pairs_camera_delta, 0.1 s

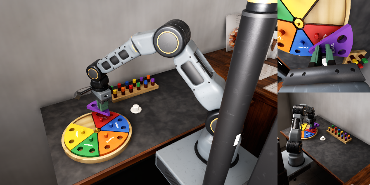R -164 63 903, 0 82 57, -60 -45 65, 15. Base. Camera 621, -3 -85 -53

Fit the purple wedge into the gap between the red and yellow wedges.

position x=-41 y=+19 z=-19 rotation rx=+0.4 ry=-2.4 rz=-0.8 grip=-15 | base forward=+0 left=+0 turn_left=+0.0
